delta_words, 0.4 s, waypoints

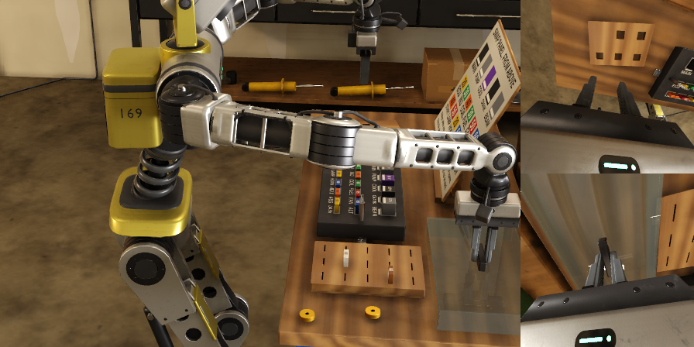R 407 851 1326, 0 100 0, -99 0 11, 14. L 257 745 1986, 0 100 0, -11 0 -99, 39. Base. Camera 913, 0 46 89, 100 0 0

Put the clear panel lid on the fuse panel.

R left 10 up 89 away 1 close 14 L right 0 B500500500
